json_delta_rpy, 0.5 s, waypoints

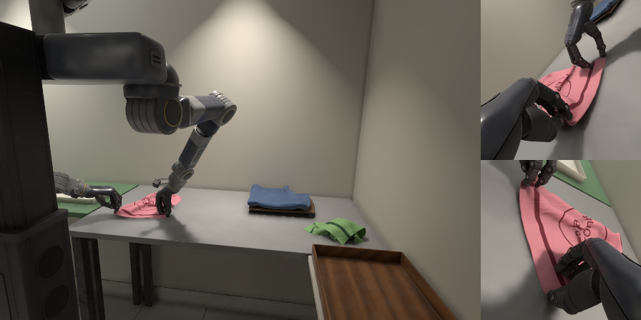R 494 -29 795, 0 1 -100, 53 85 1, 30, tips 15 24 125, 21 69 126, 4 69 126, -12 69 122, -28 71 110. L 442 166 817, 29 -26 -92, -69 61 -39, 0, tips 13 -54 118, 25 -50 123, 4 -59 126, -13 -51 122, -27 -53 109. Base. Camera -523 -504 1259, 97 14 -21, 15 -99 2

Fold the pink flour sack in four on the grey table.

{"right": {"position": {"x": -0.8, "y": -1.0, "z": -4.1}, "rotation": {"roll": -0.1, "pitch": 0.1, "yaw": -0.8}, "grip": 0.00, "thumb": {"thumb_x": 3.1, "thumb_y": 35.0, "thumb_z": -12.6}, "index": {"index_x": 0.0, "index_y": -18.6, "index_z": -5.6}, "middle": {"middle_x": 0.0, "middle_y": -9.7, "middle_z": -3.2}, "ring": {"ring_x": 0.0, "ring_y": -5.9, "ring_z": 0.0}, "little": {"little_x": -0.1, "little_y": -6.2, "little_z": 0.0}}, "left": {"position": {"x": 0.3, "y": 0.0, "z": -0.1}, "rotation": {"roll": -0.2, "pitch": -0.5, "yaw": 0.0}, "thumb": {"thumb_x": 5.9, "thumb_y": -19.0, "thumb_z": -11.7}, "index": {"index_x": -5.2, "index_y": 11.9, "index_z": -6.1}, "middle": {"middle_x": 0.6, "middle_y": 13.0, "middle_z": -5.8}, "ring": {"ring_x": 0.0, "ring_y": -0.8, "ring_z": -0.1}, "little": {"little_x": 0.2, "little_y": -0.1, "little_z": 0.0}}, "base": {"forward": 0.4, "left": 0.0, "turn_left": 0.0}}
